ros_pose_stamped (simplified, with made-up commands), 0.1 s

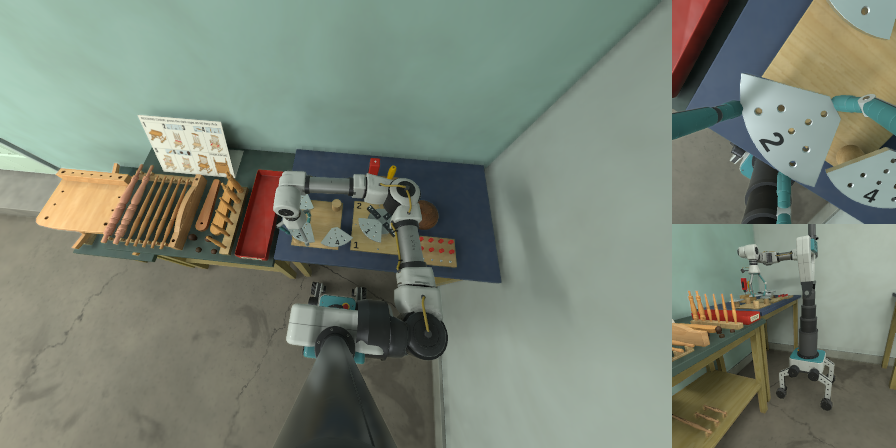R 357 189 940, 0 0 -100, 11 -99 0, 96, tips 0 -51 199, 52 30 199, -45 26 199. Base. Camera 66 6 1851, 36 4 -93, 11 -99 0
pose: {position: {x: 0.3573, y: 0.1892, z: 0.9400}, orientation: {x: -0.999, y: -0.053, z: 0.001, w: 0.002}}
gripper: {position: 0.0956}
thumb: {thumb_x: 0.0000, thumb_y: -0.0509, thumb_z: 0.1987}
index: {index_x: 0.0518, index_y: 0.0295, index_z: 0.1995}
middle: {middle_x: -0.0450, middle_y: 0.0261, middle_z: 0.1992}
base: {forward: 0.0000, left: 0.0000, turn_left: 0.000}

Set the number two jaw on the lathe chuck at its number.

pose: {position: {x: 0.3843, y: 0.1348, z: 0.9582}, orientation: {x: -0.993, y: 0.122, z: 0.001, w: -0.002}}
gripper: {position: 0.0805}
thumb: {thumb_x: 0.0000, thumb_y: -0.0369, thumb_z: 0.1977}
index: {index_x: 0.0258, index_y: 0.0134, index_z: 0.1965}
middle: {middle_x: -0.0260, middle_y: 0.0210, middle_z: 0.1972}
base: {forward: 0.0001, left: -0.0001, turn_left: 0.000}
